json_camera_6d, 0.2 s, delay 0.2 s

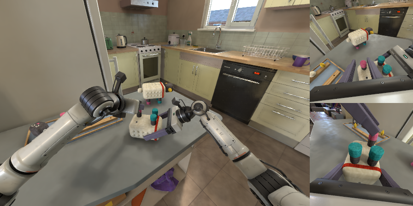R -27 128 592, -81 41 42, 16 -53 83, 102. L -84 14 550, 23 7 97, 96 16 -24, 45. Base. Camera 453, 0 -84 -54
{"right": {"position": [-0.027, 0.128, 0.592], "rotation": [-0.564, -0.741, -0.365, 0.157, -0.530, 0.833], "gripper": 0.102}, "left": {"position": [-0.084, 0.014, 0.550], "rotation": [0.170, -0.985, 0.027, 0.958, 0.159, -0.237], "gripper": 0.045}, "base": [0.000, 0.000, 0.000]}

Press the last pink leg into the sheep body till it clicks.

{"right": {"position": [-0.027, 0.129, 0.592], "rotation": [-0.566, -0.738, -0.366, 0.156, -0.532, 0.832], "gripper": 0.093}, "left": {"position": [-0.158, -0.025, 0.528], "rotation": [0.129, -0.991, 0.026, 0.977, 0.123, -0.174], "gripper": 0.045}, "base": [0.000, 0.000, 0.000]}
